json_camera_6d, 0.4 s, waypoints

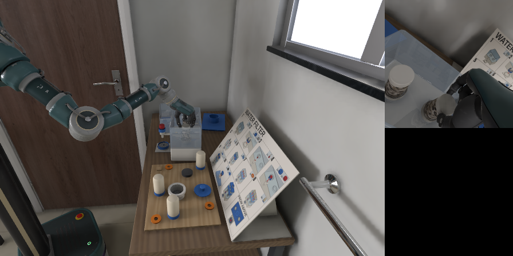R -29 -11 988, 0 87 49, 100 -1 1, 22, tips 15 21 125, 15 73 125, 7 45 63, -10 43 56, -22 42 50. Base. Camera 628, 0 -87 -49
{"arm": {"position": [-0.029, -0.011, 0.988], "rotation": [-0.015, -0.493, 0.870, 1.000, -0.006, 0.013], "gripper": 0.022, "thumb": [0.015, 0.021, 0.125], "index": [0.015, 0.073, 0.125], "middle": [0.007, 0.045, 0.063], "ring": [-0.010, 0.043, 0.056], "little": [-0.022, 0.042, 0.050]}, "base": [0.000, 0.000, 0.000]}

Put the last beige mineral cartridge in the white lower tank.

{"arm": {"position": [-0.029, -0.022, 0.981], "rotation": [-0.007, -0.493, 0.870, 1.000, -0.001, 0.007], "gripper": 0.029, "thumb": [0.015, 0.017, 0.124], "index": [0.015, 0.077, 0.125], "middle": [0.007, 0.045, 0.063], "ring": [-0.010, 0.044, 0.056], "little": [-0.022, 0.042, 0.050]}, "base": [0.000, 0.000, 0.000]}
